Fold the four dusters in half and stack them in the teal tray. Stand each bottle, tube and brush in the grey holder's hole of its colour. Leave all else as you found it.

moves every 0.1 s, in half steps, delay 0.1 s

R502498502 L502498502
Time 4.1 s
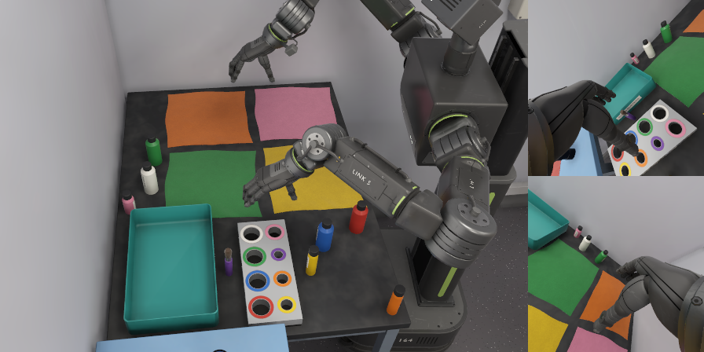C547 R498705529500600500400500500080t513490603i518589604m503590605r489590602l476588586e559655596 L509715439500600500600500500080t513510603i518411604m503410605r489410602l476412586e590679389

B496502502
B485505506
B471510511
B458515516
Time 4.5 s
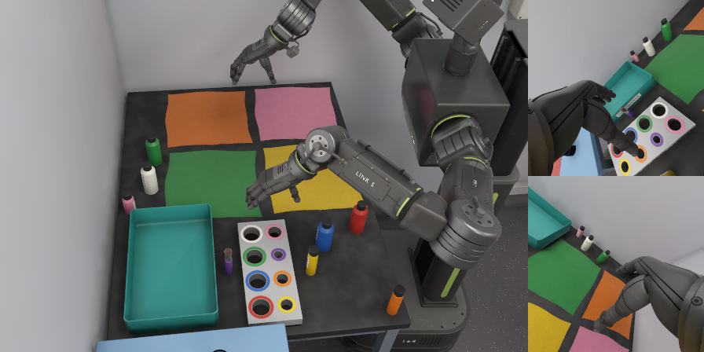C547 R500705527501600500400501499080t513490603i518589604m503590605r489590602l476588586e561655594 L513715437501600500600499501080t513510603i518411604m503410605r489410602l476412586e594679388

B449518520
B444519522
B444519521
B448518520
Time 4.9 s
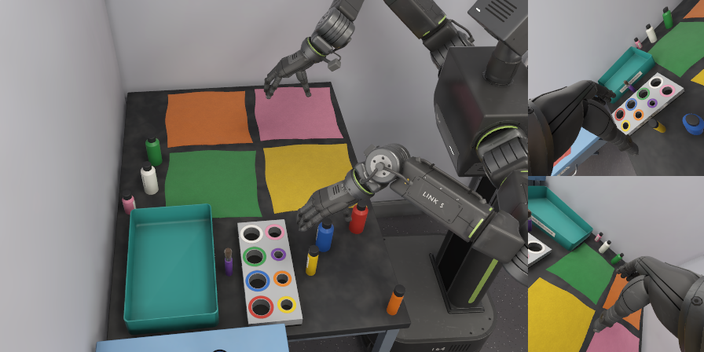C547 R524704511500600500400500493080t513490603i518589604m503590605r489590602l476588586e577654584 L541715422500600500600500507080t513510603i518411604m503410605r489410602l476412586e621680379

B457515517
R498502504 B469511512
B483506506
hold
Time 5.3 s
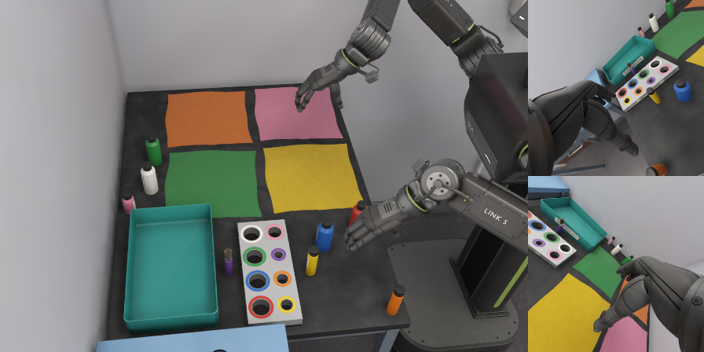C547 R540704501500600501401500488080t513490603i518589604m503590605r489590602l476588586e592655575 L562715412500600500599500511080t513510603i518411604m503410605r489410602l476412586e645679373

hold
hold
hold
hold
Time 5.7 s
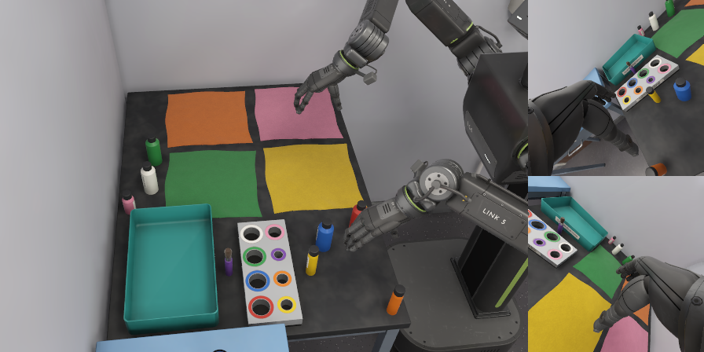C547 R539705501501600500401501488080t513490603i518589604m503590605r489590602l476588586e593655574 L561715413500600500599500511080t513510603i518411604m503410605r489410602l476412586e647679373

hold
hold
hold
hold
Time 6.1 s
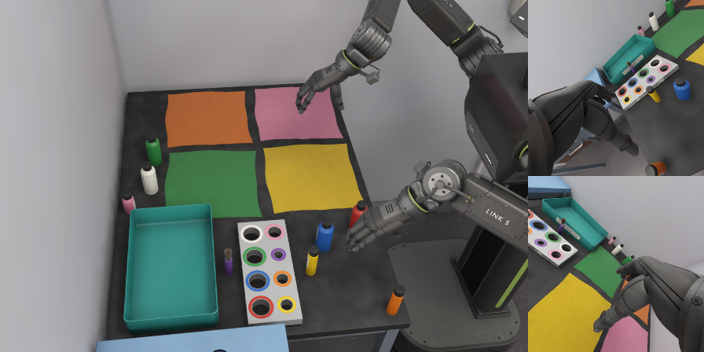C547 R540704501500600500401500488080t513490603i518589604m503590605r489590602l476588586e593655574 L561715412500600500599500511080t513510603i518411604m503410605r489410602l476412586e647679373

hold
Lm500501500r500501500
Rt500506501i500494501m500494500r500494500l500496502 L502498506t500494501i500506501m500506500r500506500l500504502
R502500506t500511501i500489501m500488500r500488500l500491504 L499498512t500489501i500511501m500512500r500512500l500509504
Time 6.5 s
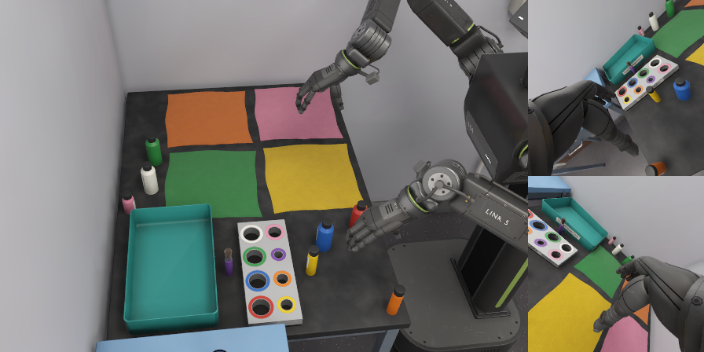C547 R540704501500600500401500488080t513490603i518589604m503589605r489590602l476588586e593655574 L561715413500600500599500511080t513510603i518411604m503411605r489411602l476412586e647679373

R501500510t500512501i500487501m500488500r500488500 L497498524t500488501i500513501m500512500r500512500
R501500512t500512500i500489500m500488500r500488500l500495502 L494500536t500488500i500511500m500512500r500512500l500505502
R501500516t500505500i500498500m500499500r500495500l501495502 L491500550t500495500i500502500m500501500r500505500l501505502
R501502520t501518499i500492500m500496500r500495500l501494502 L489502561t501482499i500508500m500504500r500504500l501506502
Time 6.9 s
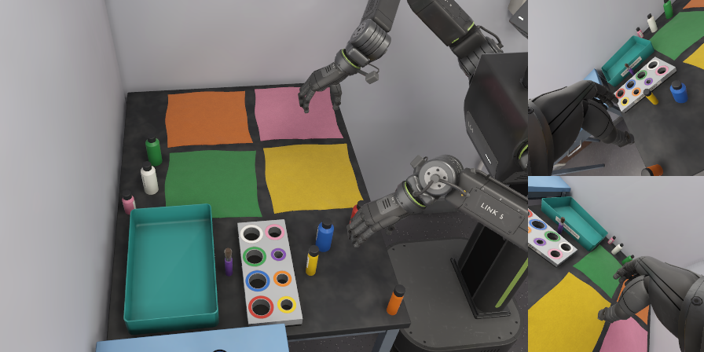C547 R540705502500600500401500488056t513505605i518573606m503574605r490574602l476579590e593655575 L560715417500600500599500511056t513495605i518427606m503426605r490426602l476421590e645678374

R501506524t500503500i500497500m500496500r500498500 L486502573t500497500i500503500m500503500
R501510528t500513499i500493500m500494500 L486506583t500487499i500507500m500506500e444458537
R500514530t499494500i500501500m500498500 L483508591t499506500i500499500m500502500
R500518532t500494500 L481510597
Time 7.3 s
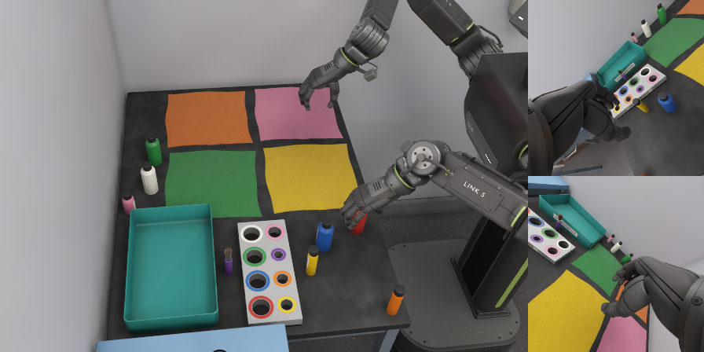C547 R540706506500600500401500488041t513516604i518568606m503570605r490572602l477573592e594656578 L558716429500600500599500512041t513484604i518432606m503430605r490428602l477427592e637672378

R500524532 L481514597
R500528532t500497500 L481518595t500503500
R500532532 L481522591e433474563
R500534530 L481524589
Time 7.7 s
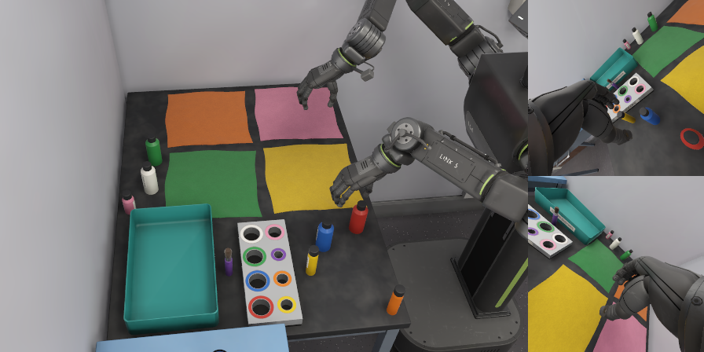C547 R539710512500600500401500488049t513508605i518570606m503571605r490572602l477573592e595658583 L554719446501600500599500512049t512492605i518430606m503430605r490428602l477427592e625666387

R500536530 L483524585
R501538528 L484526581
R501542528 L484528577
R501544528 L484532573
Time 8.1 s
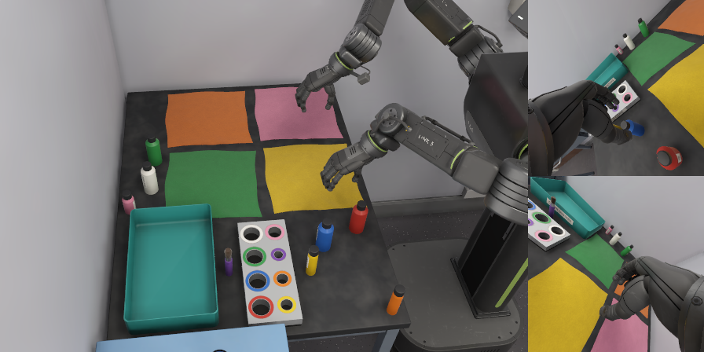C547 R539717517500600500401500488050t513508605i518570606m503571605r490572602l477573592e595662587 L550723461501600500599499512049t512492605i518430606m503430605r490428602l477427592e614663399

R501546528 L484532571e451504563
R501548528 L484534567e455506564
R499554528 L485540565
R499560528e497526516 L483548565
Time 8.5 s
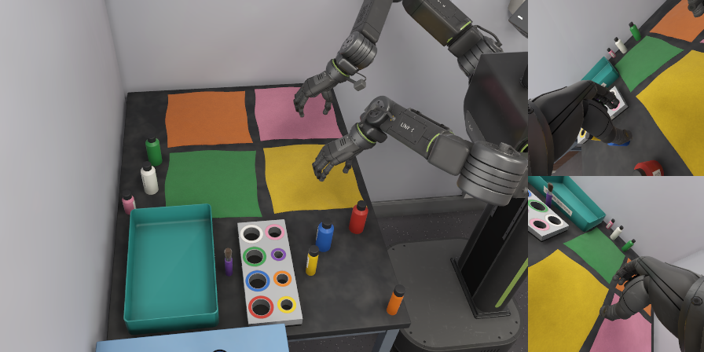C547 R539726522500600500401500488050t513508605i518570606m503571605r490572602l477573592e595666591 L547729474501600500599499512049t512492605i518430606m503430605r490428602l477427592e605663410

R499574528e495532516 L483560563
R499586526 L483570559
R499594522e485560517 L487580547500500502500
R499596516e481566513 L492584534
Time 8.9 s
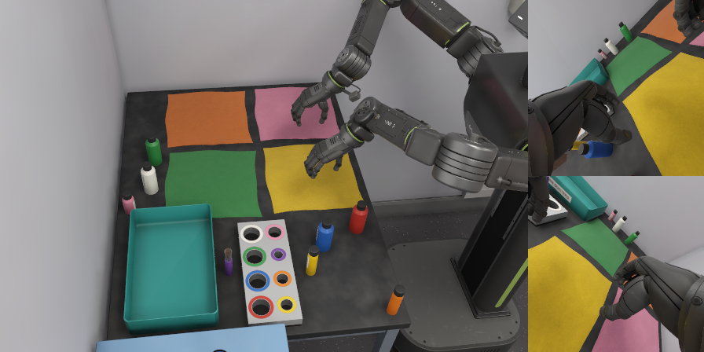C547 R538739527500600500401500488050t513508605i518570606m503571605r490572602l477573592e595672594 L544740485501600500599499512049t512492605i518430606m503430605r490428602l477427592e597668421

R502590508e482560507 L497582518
R502582502500500502500e482546497 L500574506e478564507
R502570500 L502566498e482564497
R502560498 L502558496
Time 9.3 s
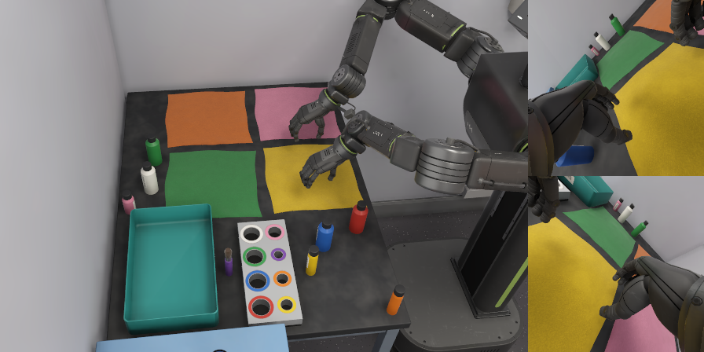C547 R538755529500600500401500488050t513508605i518570606m503571605r490572602l477573592e591682596 L543755489500600500599500512049t512492605i518430606m503430605r490428602l477427592e591677427

R502548498 L502550498
R504538500 L502540500
R502526500 L502528500
R502516498 L502518498e496522498
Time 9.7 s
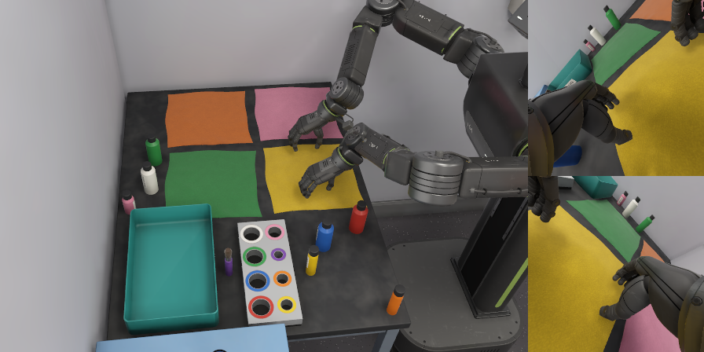C547 R538764529500600500401500488050t513508605i518570606m503571605r490572602l477573592e589687594 L543764488500600500599500512049t512492605i518430606m503430605r490428602l477427592e589685427

Le498518494
hold
hold
R502498500
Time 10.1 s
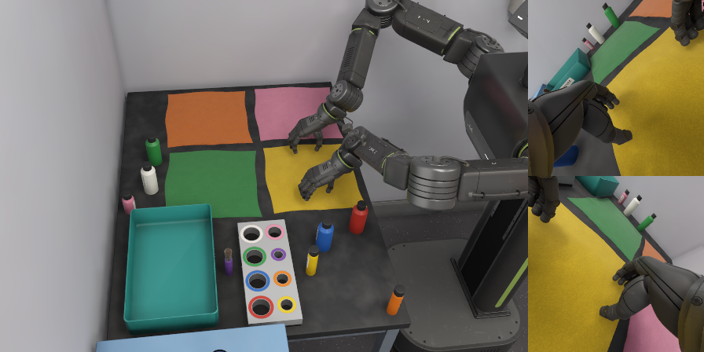C547 R538765528500600500401500488050t513508605i518570606m503571605r490572602l477573592e589688594 L542765488500600500599500512049t512492605i518430606m503430605r490428602l477427592e589688426

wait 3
R504498498 L504498498
hold
R504496498
hold
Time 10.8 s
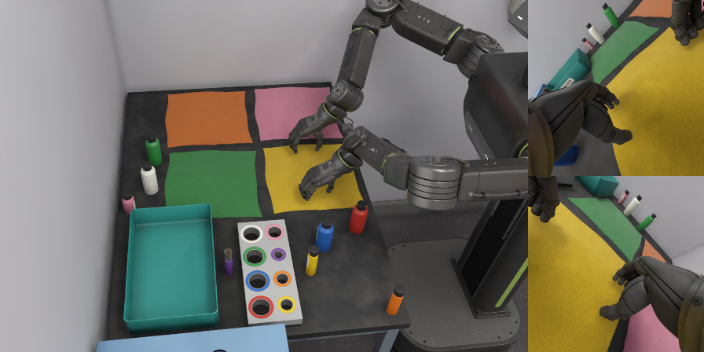C547 R538765528500600500401500488050t513508605i518570606m503571605r490572602l477573592e589688594 L543765488500600500599500512049t512492605i518430606m503430605r490428602l477427592e589688426

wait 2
R502500498
R502504498 L502504498
R502510498 L502508498
R502512500 L502512498
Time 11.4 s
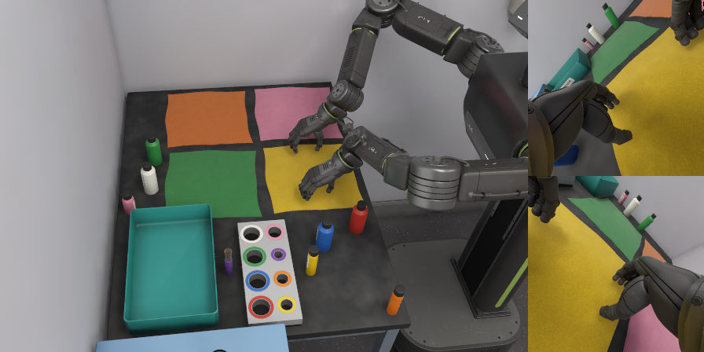C547 R538765528500600500401500488050t513508605i518570606m503571605r490572602l477573592e589688594 L543765488500600500599500512049t512492605i518430606m503430605r490428602l477427592e589688426

R502512500 L502512500
R502510500 L502510500
R502508498 L502506500
R502508498 L502502498
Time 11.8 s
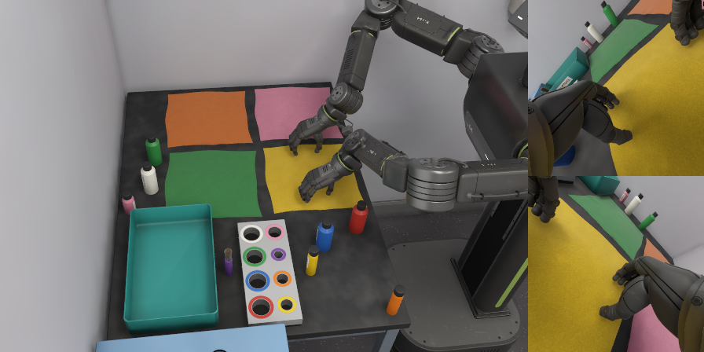C547 R538768528500600500401500488050t513508605i518570606m503571605r490572602l477573592e588690594 L543768488500600500599500512049t512492605i518430606m503430605r490428602l477427592e589690426

R502506498
R502506500 L502500498
R502506500 L502502498
R502506500
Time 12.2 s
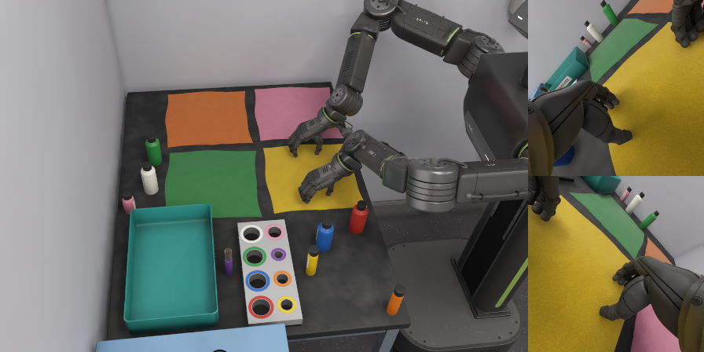C547 R538769528500600500401500488050t513508605i518570606m503571605r490572602l477573592e588690594 L543768488500600500599500512049t512492605i518430606m503430605r490428602l477427592e589690426

R502506500 L502502500
L502502500
Ri500501499
L500504498
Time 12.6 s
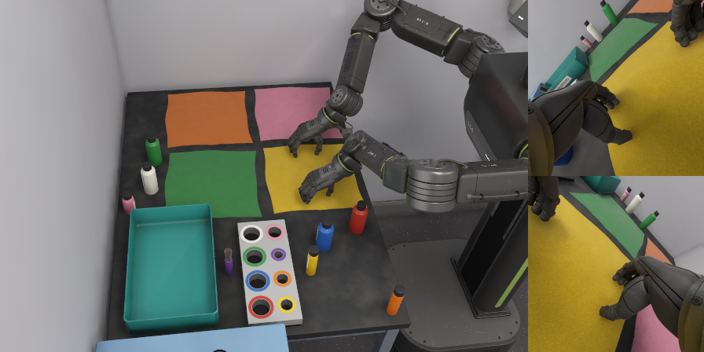C547 R538769528499600500401499488050t513508605i518570606m503571605r490572602l477573592e588691593 L543769488500600500599500512049t512492605i518430606m503430605r490428602l477427592e589690426

L500504498
hold
hold
hold
R502504500i500499501 L502502500m500499500
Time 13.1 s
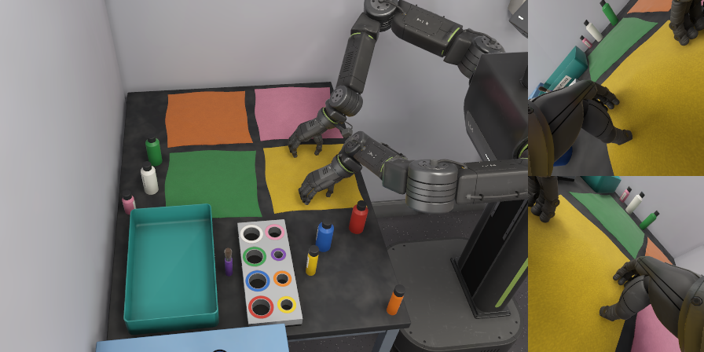C547 R538769528500600500401500488050t513508604i518571605m503571605r490572602l477573592e588691593 L543769488500600500599500512049t512492605i518430606m503430605r490428602l477427592e589691426

L502504500i500499499
hold
Rm500501501
hold
Lt501500500
R502506500i500500499 Li500500501
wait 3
Rt500505500i500494501m500495500r500495500l500495500 Lt501495500i500504500m500505500r500505500l500505500
hold
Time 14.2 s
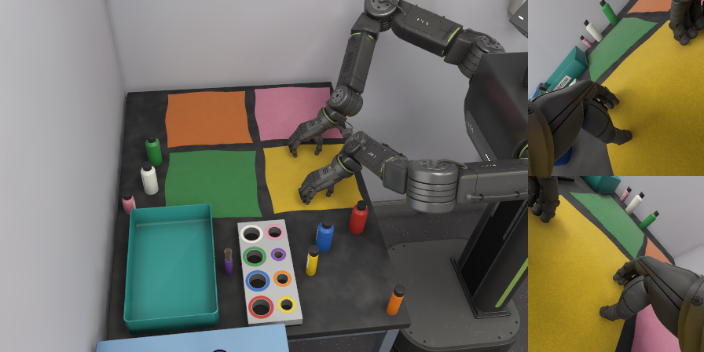C547 R538769528499600500401499488050t512508604i518571605m503571605r490571602l477573592e588691593 L543769488500600500599500512050t512492604i518429606m503429605r490429602l477427592e588691427

R502504500r500495500l500496500 Lr500505500l500504500
Ri500495500m500495500r500495500l500496500 Lt500495500i500504500m500505500r500505500l500505500
Rt500505500i500495500m500495500r500495500l500495500 Lm500505500r500505500
R502506500t500505500i500494500m500495500r500495500 Lt500499500i500504500m500505500r500505500l500504500
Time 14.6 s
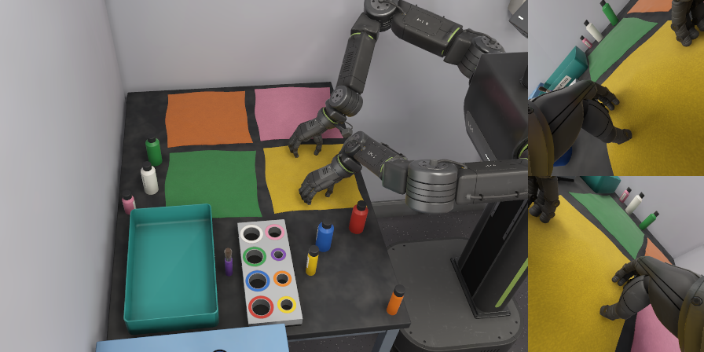C547 R538769528499600500401499488045t512509605i518566606m503568605r490564602l477566592e588691593 L543769488500600500599500512046t512491605i518430606m503433605r490436602l477434592e588691427

Rt500505500m500495500r500495500l500496500 Lm500505500r500505500l500504500
Rt500505500i500493499m500495500r500495500l500495500 Li500504500m500505500r500505500l500505500
R504504500t500505500i500497499m500494500r500495500 Lm500505500r500505500l500505500
Rt500506500r500495500l500495500 L502506498i500499500m500505500r500505500l500505500
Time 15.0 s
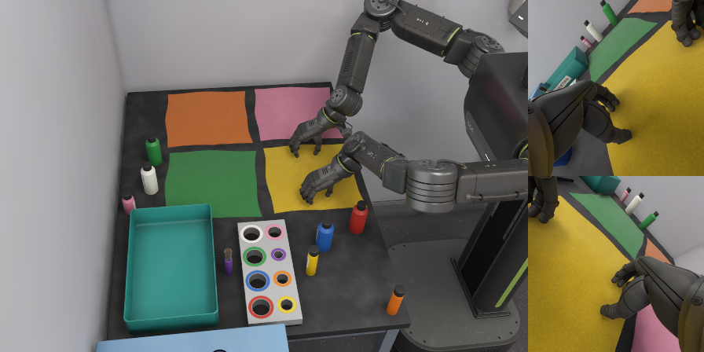C547 R538769528499600500401499488041t512510605i518563606m503565606r490558602l477560592e588691593 L543769488499600500599501512044t512491605i518432606m503436605r490442602l477440592e588691427

R504506500t500506500m500499500r500495500l500495500 Lt501493499i500503499m500502499r500497500l500498500
Rt500506500m500499499r500494500l500495500 L504504498t502477496i500511498m500506498
Rt500506499r500494500l500495500 Lt503464490i500518496m500510497r500496500
R502504500t500507499r500494500l500495500 Lt504462486i500520495m500512497r500501500l500501500
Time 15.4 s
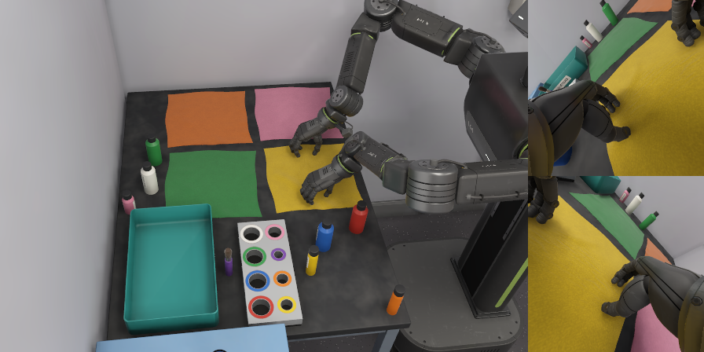C547 R538769528499600500401499488037t512515605i518562605m503566605r490551602l477554592e588691593 L543769488500600500599500512027t513479603i518438604m504441604r490441602l477439592e588691426

R500504500t500506500r500494500l500495500 L500502500t503476489i499516496m500511498r500506500l500506500
Rt501509499i500497500m500498500r500511500l500509500 L502502500t501488495i499512497m500510499r500508500l500508500
Rt502524494i500489498m500494499r500512500l500510500 L502502500t501488494i499513496m500509498r500508500l500507500
Rt504537486i499482495m500490498r500509499l500507500 Lt502486493i500515495m501509498r500506500l500506500
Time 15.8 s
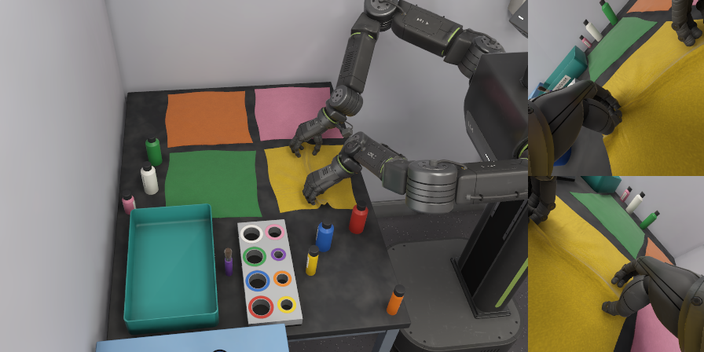C547 R538769528500600500401500488033t512517605i518561605m503564605r489552603l477555592e588691593 L543770488500600500599500512000t515459598i517448603m503451603r490447602l477446592e588691427

R500504500t504535484i499482494m500488497r500501499l500500499 L500506498t502484491i500516494m501509497r500505500l500505500
Rt503520490i500487496m500488498r500496500l500496500 Li500516494
R502502500i500486496m501492498r500495500l500495500 L502504500t502483491i499517494m500509497r500503500l500503500
R500504500t503515492i500484495m501494499r500495500l500495500
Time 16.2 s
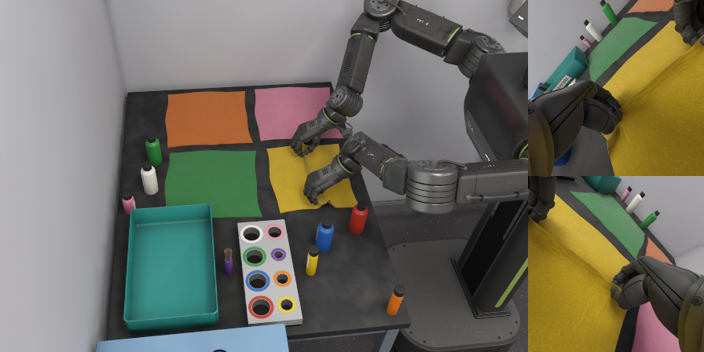C547 R538770528500600500401500488000t514542598i518552604m503552603r489555602l477556592e588691593 L543770488499600500599501512000t515459598i517448604m504453604r490453602l477452592e588691426

R500506498t503517490i499483494m500494499r500496500l500496500 Lt502482490i500518493m500510496r500502500
Ri498482493r500496500l500497500 Lt503481489i501519493m500510496r500503500l500502500
Rt502519489i498482493m500494498l500497500 Lt503480488i501520492
R500504500i500481493m500494498r500497500 Lm501510495l500502500
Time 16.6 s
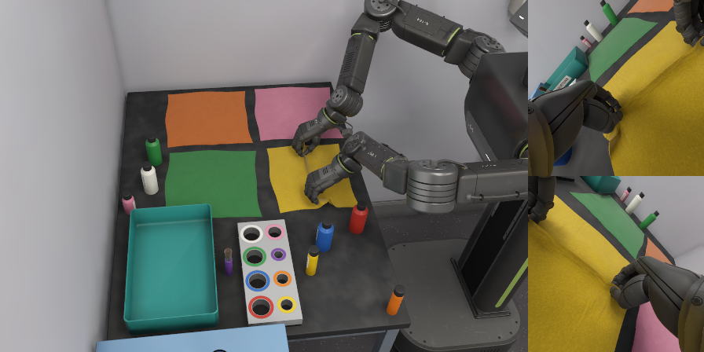C547 R538770528499600500401499488000t513542599i516551604m503550603r489549602l476551592e588691593 L543769488499600500599501512000t515459599i517448605m503454605r490456603l477454592e588691427

Rt504520488l500498500 Lt502479488m502510495
R502506498i498481492m501493497r500498500 Lr500501500
Rt503520488m501492497r500498500l500498500
L502504496i501521491l500501500
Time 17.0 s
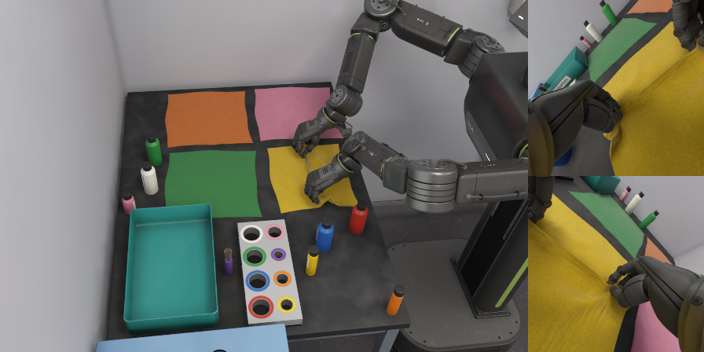C547 R538770529499600500401499489000t515543599i524547604m504550604r489547602l476549592e588691593 L543769488499600500599501511000t515459600i516448605m505455605r490457603l476455592e588691427

Rt502520487r500498500l501498500 Lm499511495
Rt502520487m500492497 Lt502479487
Ri492484493
Lr500501500
R502504498 Li500522491
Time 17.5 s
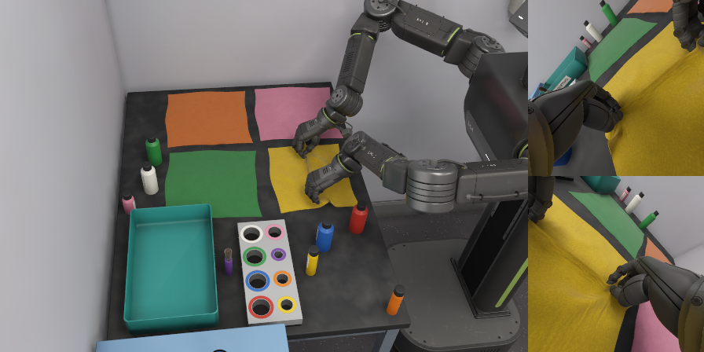C547 R538770528499600500401499488000t515543599i525547604m504549604r489545602l477547592e588691593 L543769488500600500599500512000t515459600i516448605m504456605r490458603l476456592e588691426

Rt502521486m500492496r500499500l500499500
Lt502478487l501501500
Lt501478486m500511494r500501500
Lt501477486l500501500
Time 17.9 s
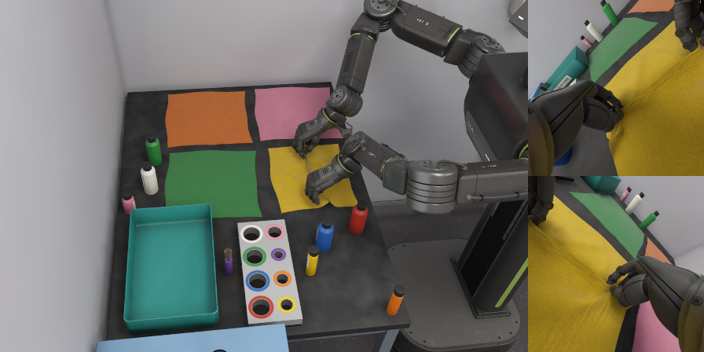C547 R538770528499600500401499488000t514543599i525546604m503549604r489545602l477546592e588691593 L543769488499600500599501512000t516459600i521450605m504456605r490458603l477456592e589691426

Ll500501500
hold
hold
R502506500
Li495521490
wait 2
R502502500 L502502500
R502500500 L502500500
R502494500m501492497 L502494500
R504486500 L502486498
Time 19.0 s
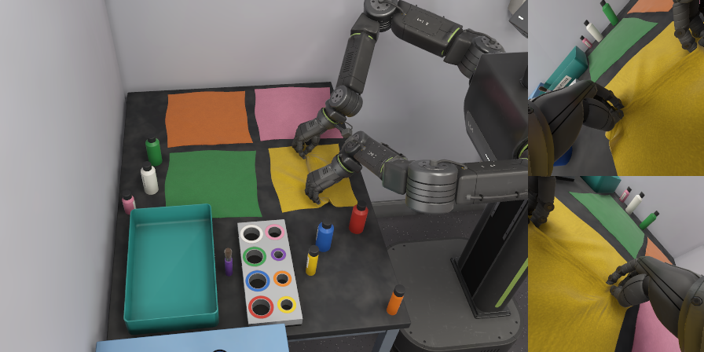C547 R538770528500600500401500488000t514543599i525546604m502549604r489544602l477546592e588691593 L543769488500600500599500512000t516458600i522450605m504456605r490459603l477458592e588691426

R502476500 L502478498
R502470500m501491496 L502470498
R502464500t503521487i491485493r500499500 L502464498i495521491
R502460500 L502460496
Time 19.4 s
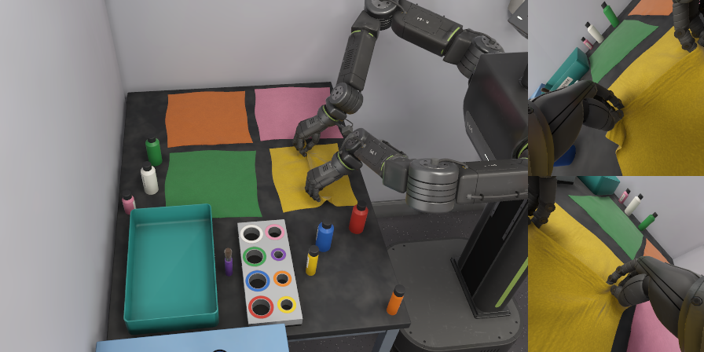C547 R538767528500600500401500488000t514544599i525546604m503549604r489544602l477546592e589689594 L543766488500600500599500512000t516458600i522450605m504456605r490459603l477458592e589689426

R502456500i491484493l500499500 L500458496i496522490m500511494r500501500
R502454500t503521486r500499500 L500456496t503477485i499523489l500501500e506472494
R500454500i491482492l500499500 L500456496m500511494e506472496
R500456500i494480491m502490496l500499500 L502456496e508470494
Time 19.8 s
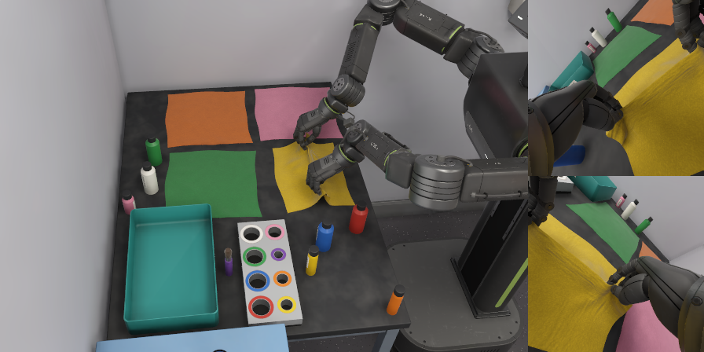C547 R538760528500600500401500488000t513545600i523548605m502549605r489543602l477545592e590686595 L543759488500600500599500511000t516458600i519449606m506457605r490460603l477458592e590685425

R500456500 L502456496
R502456500t505521486i495480490 L502456496t501477485i496524489m502508496r500501500l500501500
R502454502i497478489m501489495r500499500 L500456496
R502456502500500498500 L500458496
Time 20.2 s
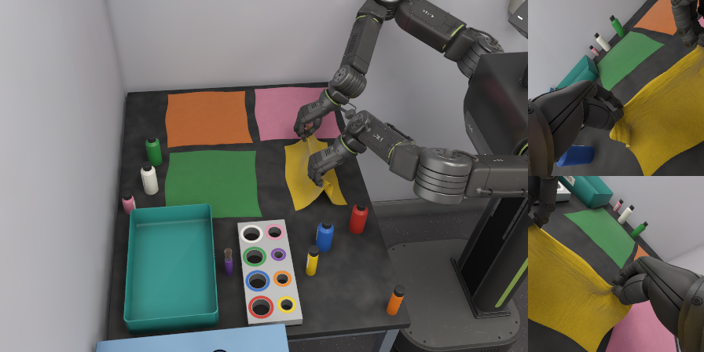C547 R538752528500600500401500488000t512546599i519549606m503550605r489543602l477544592e592682596 L543752489500600500599500511000t517457600i520449606m503461603r490461603l477459592e591681424

R502456502l500499500 L500456496
R500456502t505521485e510476503 L502456494
R500454502 L502456494
R502454500 L502456494
